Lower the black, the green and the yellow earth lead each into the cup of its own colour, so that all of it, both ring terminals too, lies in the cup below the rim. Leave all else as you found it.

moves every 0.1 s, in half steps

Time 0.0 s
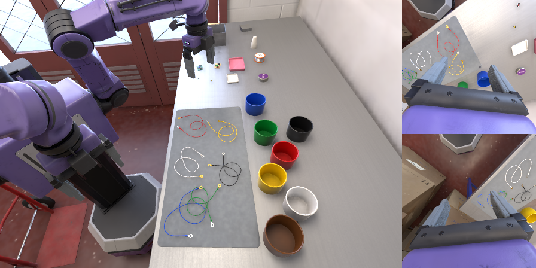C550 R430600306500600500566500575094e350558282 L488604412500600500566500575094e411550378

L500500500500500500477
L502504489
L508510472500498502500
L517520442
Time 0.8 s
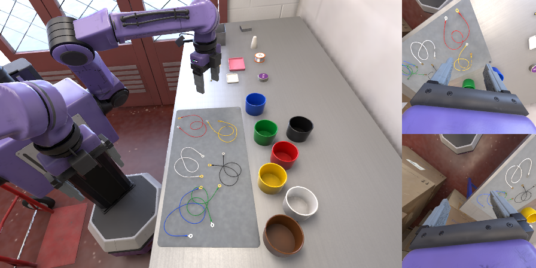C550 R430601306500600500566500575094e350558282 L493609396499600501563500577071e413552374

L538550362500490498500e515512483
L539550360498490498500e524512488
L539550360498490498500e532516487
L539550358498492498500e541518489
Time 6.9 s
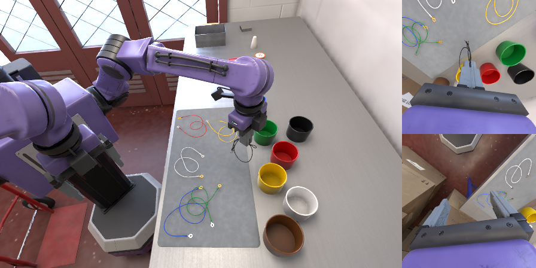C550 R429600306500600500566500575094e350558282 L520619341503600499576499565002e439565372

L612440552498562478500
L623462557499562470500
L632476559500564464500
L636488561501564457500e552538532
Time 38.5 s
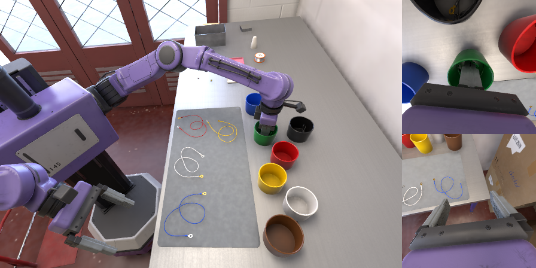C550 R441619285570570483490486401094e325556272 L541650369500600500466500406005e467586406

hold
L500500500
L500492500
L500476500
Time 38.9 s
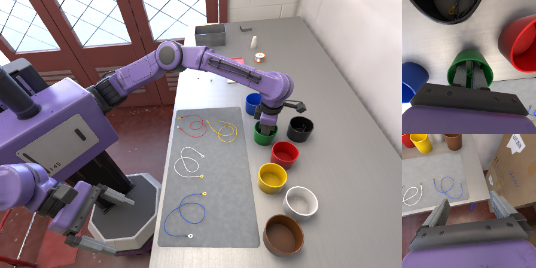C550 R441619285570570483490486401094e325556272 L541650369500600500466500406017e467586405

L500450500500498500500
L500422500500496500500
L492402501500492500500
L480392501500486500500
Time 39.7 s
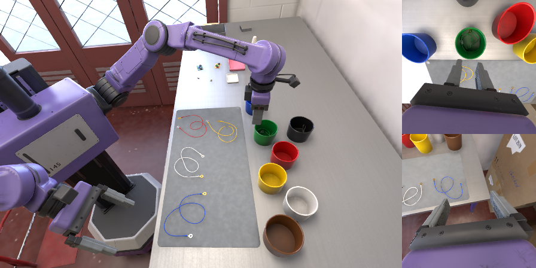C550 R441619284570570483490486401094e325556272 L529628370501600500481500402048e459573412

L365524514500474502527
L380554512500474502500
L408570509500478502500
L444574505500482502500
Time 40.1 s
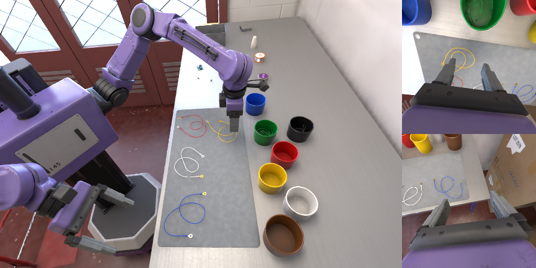C550 R441618285570570483490486401094e325556272 L512635372501600500494500400060e449565425

L472558503500488502500
L488536502
hold
hold
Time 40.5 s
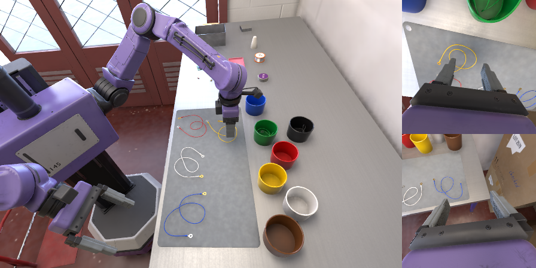C550 R441619284570570483490486401094e325556272 L509641372500600500498500400060e449565426

hold
hold
L500520498
L499538496
L499554496
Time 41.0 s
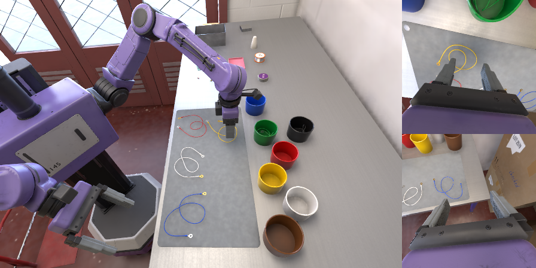C550 R441618285570570483490486401094e325556272 L509643372500600501498501400060e450566426

L501558496
L500552498
L500540498
L500526500
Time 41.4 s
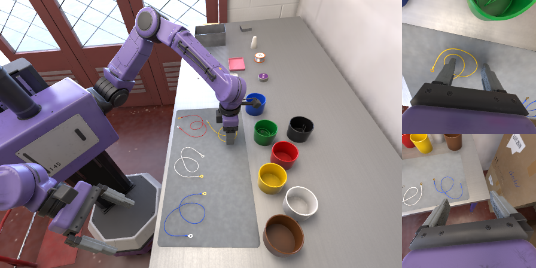C550 R441619285570570483490486401094e325556272 L509651371500600501498501400060e452568425

L500518500
hold
hold
hold
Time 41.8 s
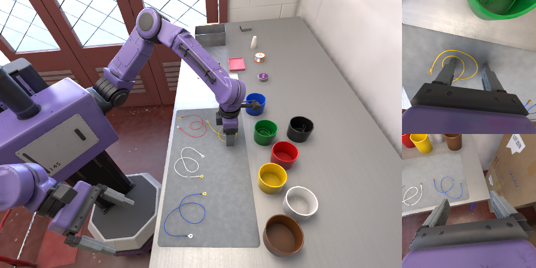C550 R441618285570570483490486401094e325556272 L509653371500600500498500400060e453569425

hold
L500502500
L500500500500498500460
L500500500500498500460
L500500500500500500460
L500500500500500500490
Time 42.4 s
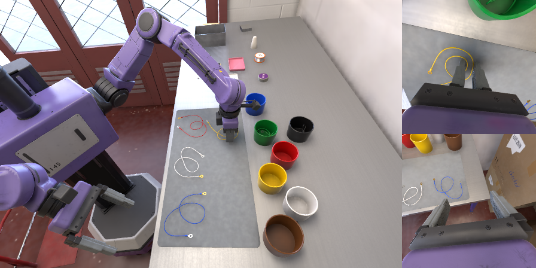C550 R441619284570570483490486401094e325556272 L509653371500600500499500400020e453569425

L500500500500500500490
L500500500500500500490
L500500500500500500492
L500500500500500500495
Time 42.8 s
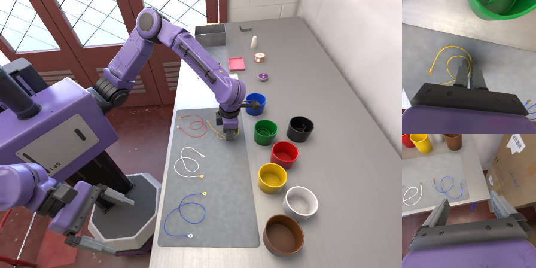C550 R441619285570570483490486401094e325556272 L509653371500600500499500400005e453568425

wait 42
L500498500
L500492500
L500482500
L500466500
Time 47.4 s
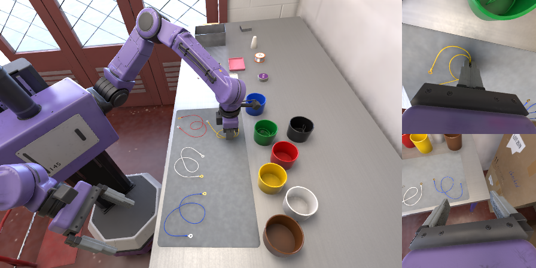C550 R441619285570570483490486401094e325556272 L510652371500600500499500400003e452568426

L500450500
L498432500500502500500
L500416500500504500500
L500396498500508500500
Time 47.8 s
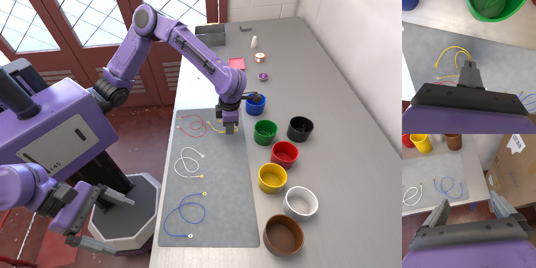C550 R441619285570570483490486401094e325556272 L509643371500600500498500400003e450566426

L502382498500512500500
L503370493500516500500
L506366489500520500500
L511366478500522498500
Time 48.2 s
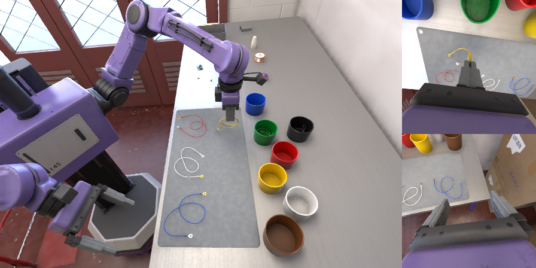C550 R441619285570570483490486401094e325556272 L510624371500600499491499400003e446562425

L517372469499524496500
L525384453499524494500
L533396440496526490500
L542414424496526487500
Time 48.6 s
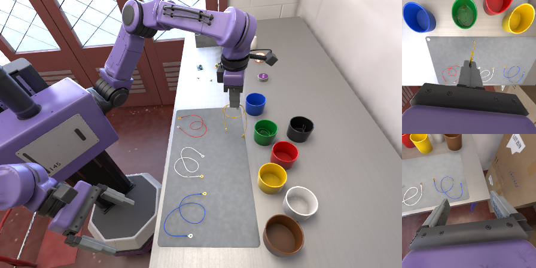C550 R441618285570570483490486401094e325556272 L513605365503600499478499403003e446560417

L550428411493526483500
L558448399492526479500
L563462390490524475500
L566478386487524472500
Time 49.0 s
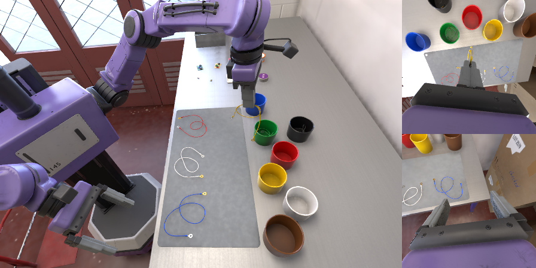C550 R441618285570570483490486401094e325556272 L522595351512599494464499407003e450562402

L566486384487524468500
L563494392484522466500
L557498403484520466500
L549500419485516468500
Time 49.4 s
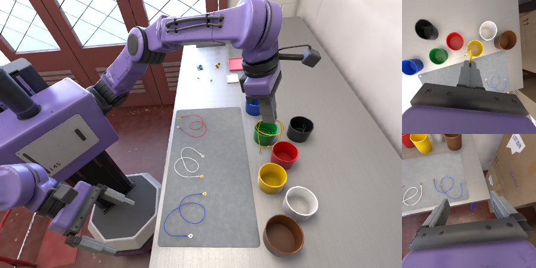C550 R441619284570570483490486401094e325556272 L530593336525596486454499411003e453568390

L541500432487512472500
L532500448488508478500
L522500462491504483500
L514500477
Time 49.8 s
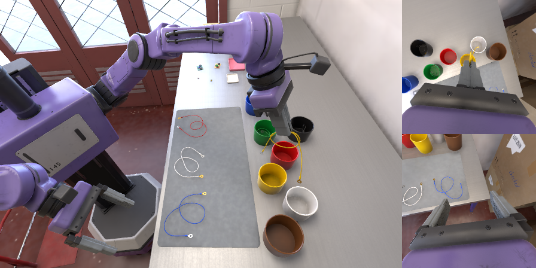C550 R441619284570570483490486401094e325556272 L537593325537590477448500415003e453570386

hold
L503500495497500496500
hold
hold
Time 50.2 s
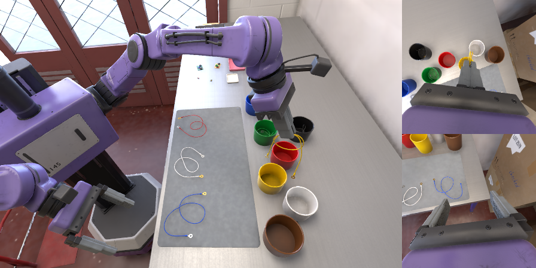C550 R441619284570570483490486401094e325556272 L537593323540589476448500415003e453570386

hold
hold
hold
hold
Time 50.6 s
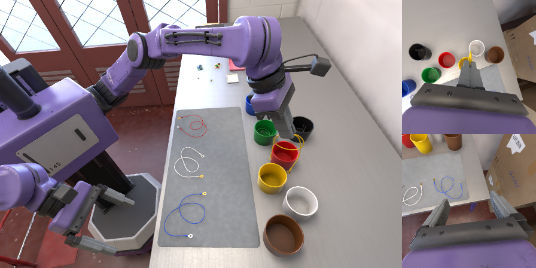C550 R441619284570570483490486401094e325556272 L537593323540588476448500415003e453569386

hold
hold
hold
hold
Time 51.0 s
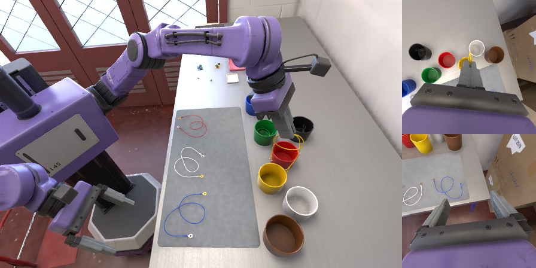C550 R441619284570570483490486401094e325556272 L537593323540588476448500415003e453569386

hold
hold
hold
hold
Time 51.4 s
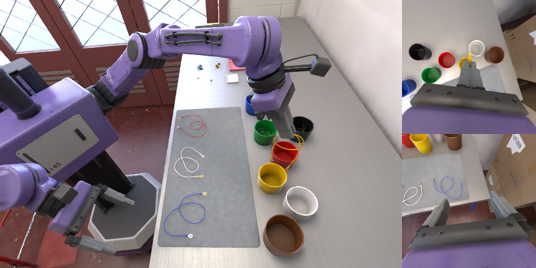C550 R441619284570570483490486401094e325556272 L537593323540588476448500415003e453569386

hold
hold
L496520503503500508500
L492542503508500513500
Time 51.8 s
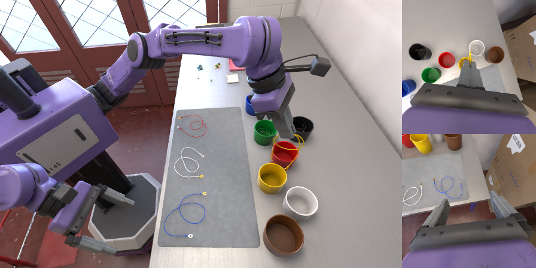C550 R441619285570570483490486401094e325556272 L537594323540589476448500415003e453570386

L492576503512500520500
L494600501514496524500
L498618500509480529500
L500620498503456532500
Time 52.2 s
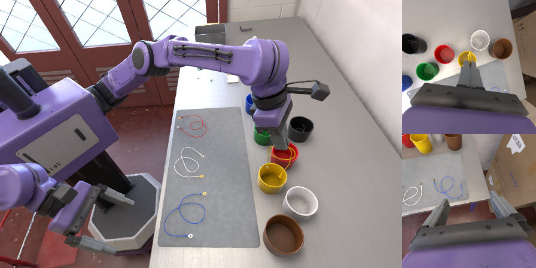C550 R441619285570570483490486401094e325556272 L536607324529594482450499413003e456575383

L501604494491424530500
L502580488482396527500
L504554487473376523500
L508534488469368519500
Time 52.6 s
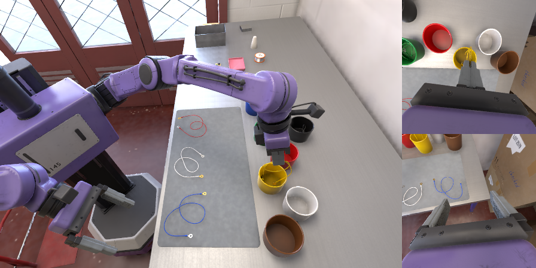C550 R441619284570570483490486401094e325556272 L537620322521597487487489401003e458582378

L511524492468364517500
L513520496468362515500
L514520500468360517500
L513520506468360517500
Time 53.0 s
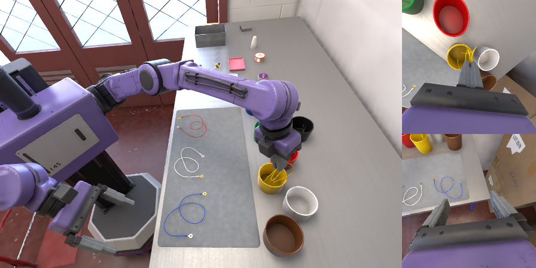C550 R441619284570570483490486401094e325556272 L539625321522596486564475428003e458584376

L510518511469360519500
L506516513471360521500
L502514514471360523500
L500516514474360525500
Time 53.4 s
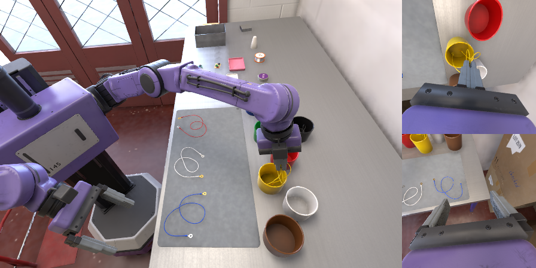C550 R441619285570570483490486401094e325556272 L540628323522597487597477496003e458585376

L496516515476360524500
L492518515478360524500
L490516514480360524500
L488516512482358523500
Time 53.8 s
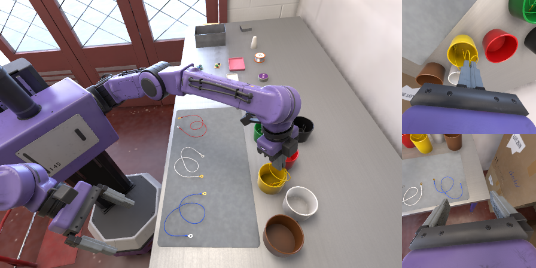C550 R441619284570570483490486401094e325556272 L539630325518598490575493566003e459586375

L487514508481358521500
L485516505483358521500
L484516503485358519500
L484516499487358518500
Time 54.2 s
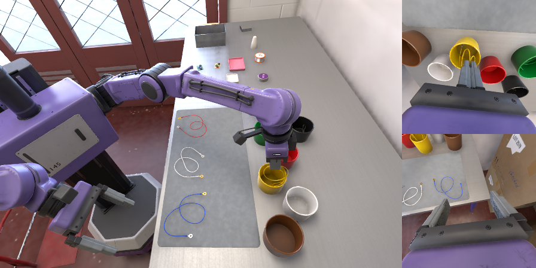C550 R441619284570570483490486401094e325556272 L537633326513599492508507599003e459587374

L485520496487356518500
L487528494488356516500
L490538489488356514500
L496546487488358512500
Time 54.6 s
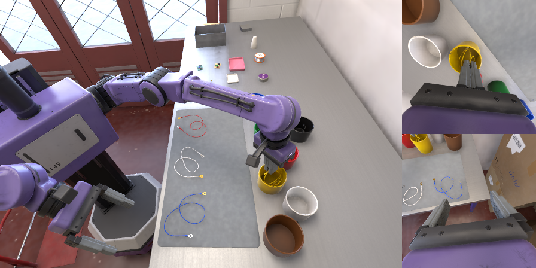C550 R441619285570570483490486401094e325556272 L535637325509599495436510576003e459590372

L505552483487360508500
L514554486487368504500
L516558489488392502500
L515554493490420502500
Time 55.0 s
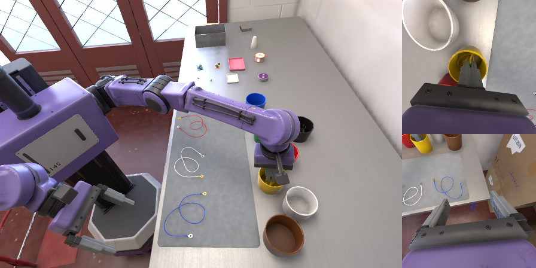C550 R441619284570570483490486401094e325556272 L536645323509599494402510515003e459595370

L510538496494452501500
hold
L502508500
hold
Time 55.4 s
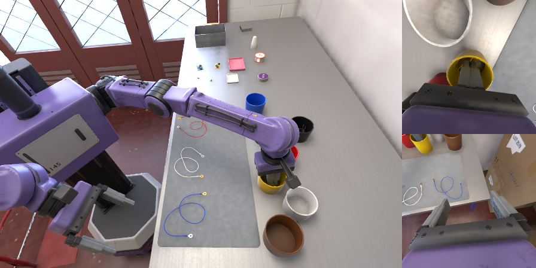C550 R441619284570570483490486401094e325556272 L538650323510599494401510494003e460598369

hold
hold
L500500500500500500510
hold
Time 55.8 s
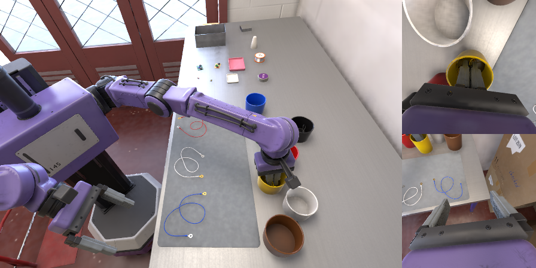C550 R441619284570570483490486401094e325556272 L538650323510599494401510494014e460598369

L500496500
L498484500498500498500
L498466500497500496500
L496438503497500494500
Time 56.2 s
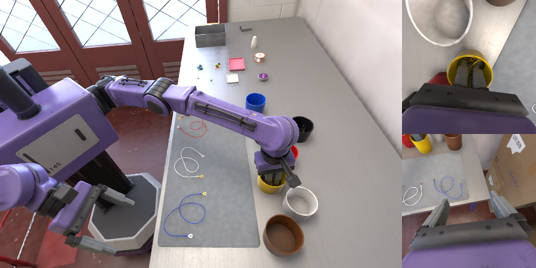C550 R441619284570570483490486401094e325556272 L538648323511599493401510493013e459596369

L494414503497500494500
L492396503495500493500
L489390506495500493500
L483388509
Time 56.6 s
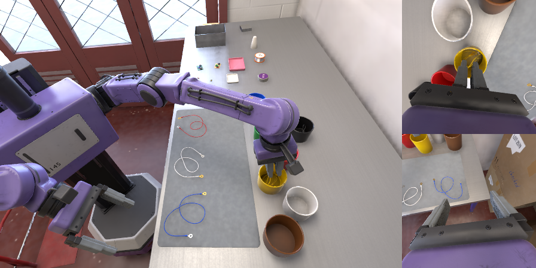C550 R441619284570570483490486401094e325556272 L537634323514599491401514493013e457587371

L478388514497500494500
L472392517
L469398519500500498540
L471416519500500500540
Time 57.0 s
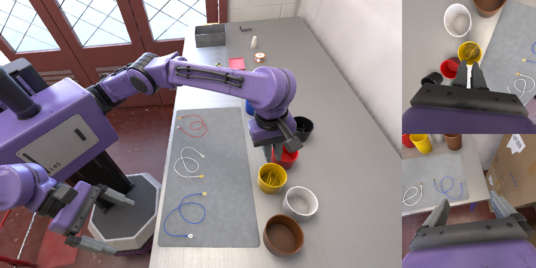C550 R441619284570570483490486401094e325556272 L533617325517598490402516493027e453578373

L476436516500500500540
L486462511500500500540
L493482505
hold
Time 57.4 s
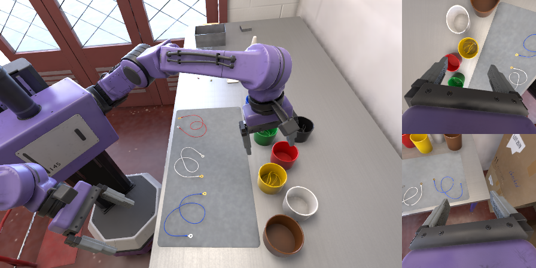C550 R441619285570570483490486401094e325556272 L530609327517598489402517493094e450573375

hold
hold
hold
hold
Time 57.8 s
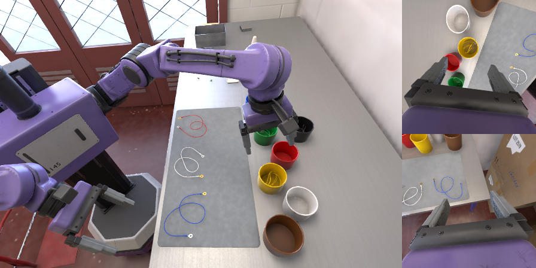C550 R441619284570570483490486401094e325556272 L530609327517598490402517493094e450573375

hold
hold
hold
hold
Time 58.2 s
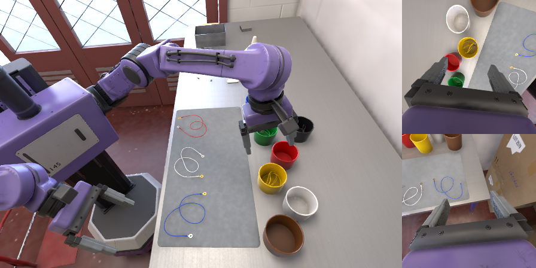C550 R441619284570570483490486401094e325556272 L530609327517598490402516493094e450573375

done
